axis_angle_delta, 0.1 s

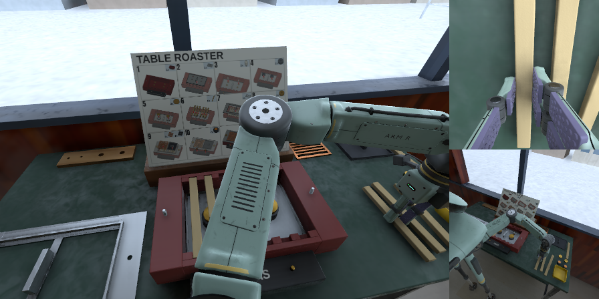R 434 -489 26, 0 0 -100, 1 -100 0, 19. Base. Camera 240 -15 479, 75 -13 -65, -17 -99 0

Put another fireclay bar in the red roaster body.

position: 0.0 0.2 3.7; rotation: -0.89 -0.44 0.11 0.1; gripper: 0.8
base: 0.0 0.0 0.0
